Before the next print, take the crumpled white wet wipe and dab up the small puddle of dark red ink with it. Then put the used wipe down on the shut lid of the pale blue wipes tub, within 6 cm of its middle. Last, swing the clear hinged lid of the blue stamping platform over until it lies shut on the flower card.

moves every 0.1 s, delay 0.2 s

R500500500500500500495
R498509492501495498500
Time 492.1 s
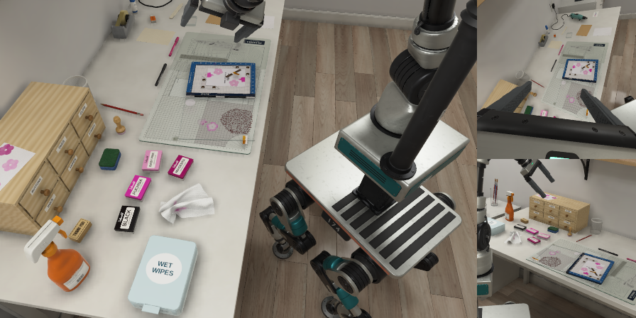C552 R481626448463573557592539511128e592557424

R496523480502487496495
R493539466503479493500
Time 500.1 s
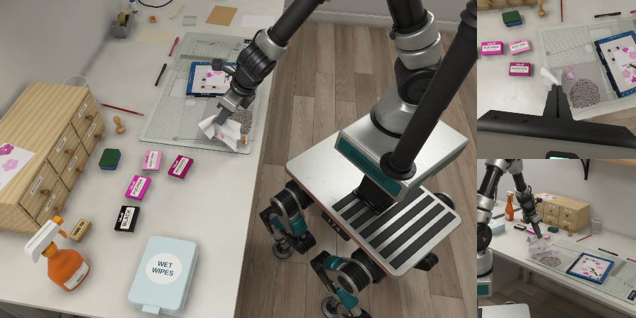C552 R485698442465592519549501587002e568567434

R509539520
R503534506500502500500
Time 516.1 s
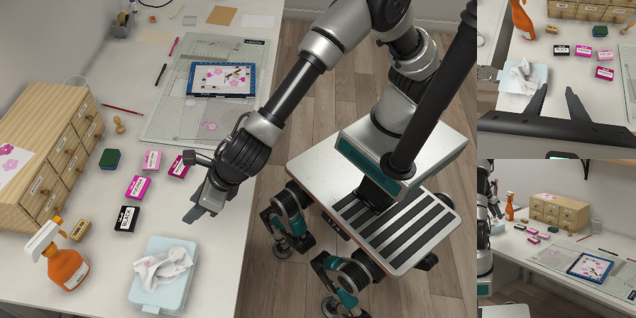C552 R470691359455589510527503596047e558580399

R527509562500533497500
R528509562500533497500
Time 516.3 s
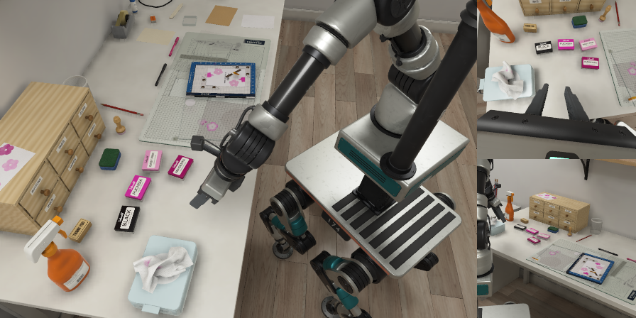C552 R475692370458589518545504589042e560577400

R528508562499533498496
R529508562499533498500
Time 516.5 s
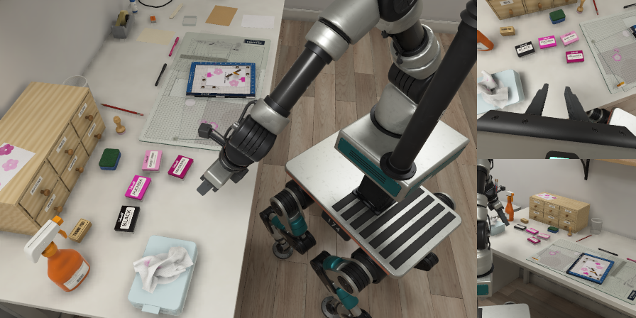C552 R479694380463590525561503579042e562576402

R528508561499533498500
R528509561499533498500
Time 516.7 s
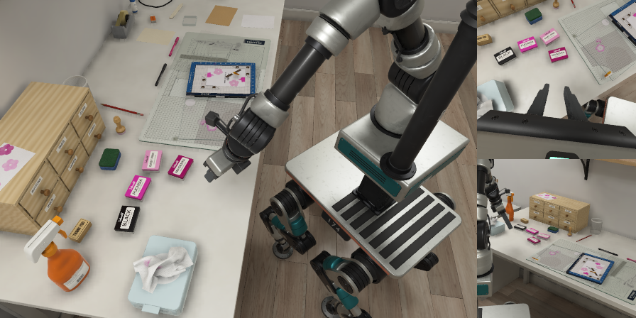C552 R484695390470590530575503566038e563574403

R529510560499533498495e500497511
R529511561499533498500e498498512
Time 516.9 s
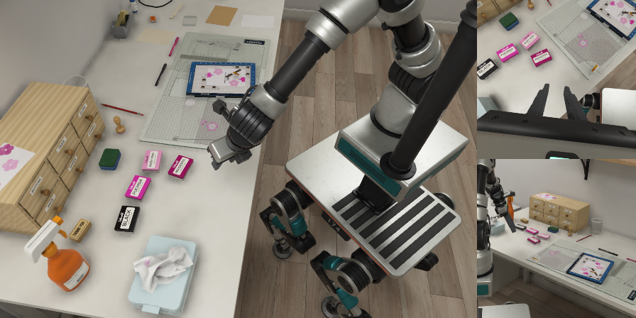C552 R487696398475591534584503555038e564573405

R528514559499532498500e495500512
R525522557499528498500e489505512
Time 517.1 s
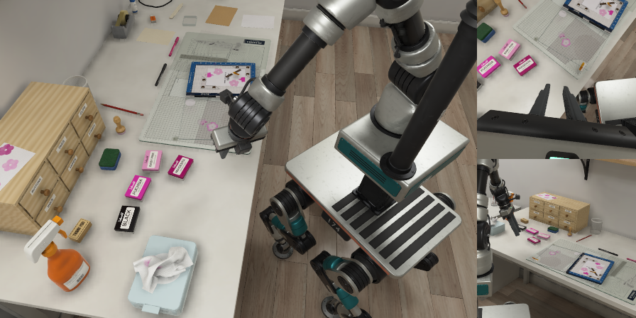C552 R493698411484591538594502534033e563573408

R521530551499523498500
R515538543500516499500
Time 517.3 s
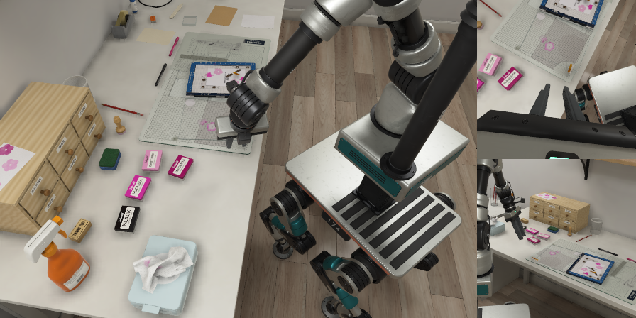C552 R498700420492592539599502516033e563572410

R509541534500510499500
R505539524
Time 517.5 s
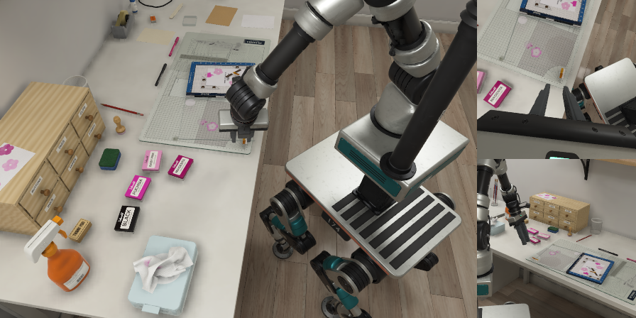C552 R501706429498592539600501503033e561574411

R502530516
R501518508
